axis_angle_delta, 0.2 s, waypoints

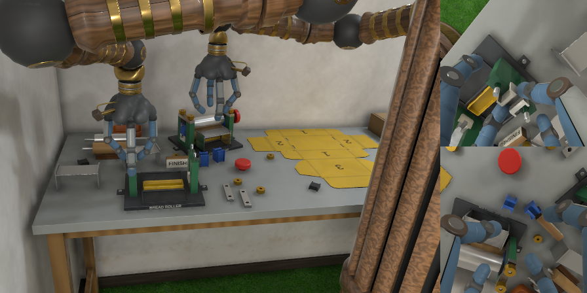R 616 216 189, 0 -1 -100, 17 99 -1, 54, tips 0 -37 179, 67 0 178, 0 37 179, -67 0 179. L 473 508 121, 0 1 -100, 16 99 1, 21, tips 0 20 178, 73 0 189, 0 -20 178, -69 0 188. Base. Camera -489 649 594, 84 -35 -41, -36 -93 6

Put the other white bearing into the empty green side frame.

right gripper: 5.5; index: 0.1 0.0 0.0; middle: 0.0 0.1 0.0; ring: 0.0 0.0 0.0
left position: 0.0 0.0 -1.2; gripper: 0.6; thumb: 0.0 -2.4 -1.5; index: 0.0 0.0 0.0; middle: 0.0 3.4 -2.4; ring: 0.0 0.0 0.0
base: 0.0 0.0 0.0
